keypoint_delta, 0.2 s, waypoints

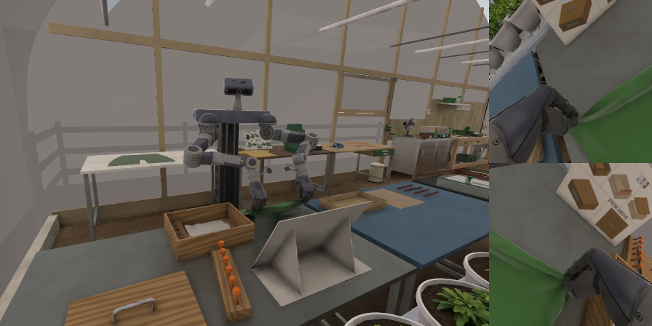R 92 513 1169, -8 98 15, 45 18 -87, 0, tips 18 40 124, 22 53 126, 5 48 123, -12 47 122, -27 49 109. L 347 513 1300, -9 98 17, -45 -19 87, 0, tips 15 -38 125, 22 -50 125, 6 -50 125, -13 -47 122, -28 -49 109. Base. Camera 589, 1 23 97, 100 -3 0

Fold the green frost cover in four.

R533535440501499503501499503t501530485i497478490m500495498l500501500 L534535441500499501500499501t505465483i496519491m500508496l500499500 B500500500
